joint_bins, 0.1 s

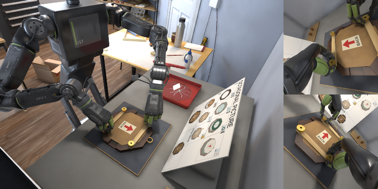R joints 28 50 -37 118 44 -69 22, 457 -201 51, 1 1 -100, 91 42 1, 16, tips 14 31 124, 24 60 125, 7 63 126, -10 42 57, -22 41 51. L joints 79 15 -95 68 86 -42 -5, 574 -37 52, 0 1 -100, -53 85 1, 16, tips 15 -31 124, 24 -62 126, 6 -61 125, -10 -42 56, -22 -42 51. Torso joints 461. Base. Camera 879 -453 632, -50 59 -64, 74 67 4

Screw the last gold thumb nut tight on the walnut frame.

126 120 128 132 108 111 154 2 128 128 128 128 128 128 128 128 128 128 128 128 128 128 128 124 122 138 112 145 113 85 2 128 128 128 128 128 128 128 128 128 128 128 128 128 128 128 128 128 128 128
